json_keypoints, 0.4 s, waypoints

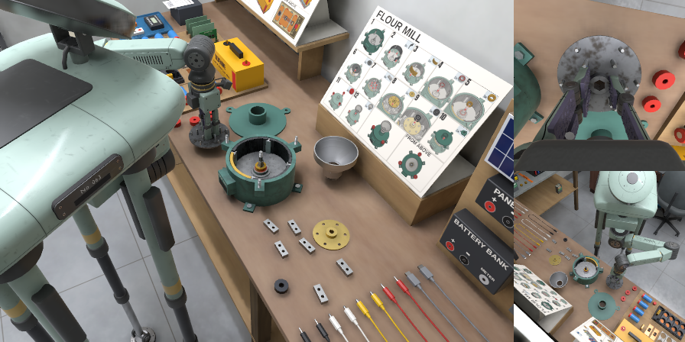R 497 26 864, 0 0 -100, 37 93 0, 25. Base. Camera -224 -598 1651, 59 38 -71, 53 -85 0
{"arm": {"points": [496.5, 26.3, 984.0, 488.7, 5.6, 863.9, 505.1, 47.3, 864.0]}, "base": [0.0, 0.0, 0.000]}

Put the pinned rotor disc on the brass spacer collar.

{"arm": {"points": [489.5, -6.2, 1078.8, 482.9, -13.6, 958.8, 497.3, 0.6, 958.9]}}
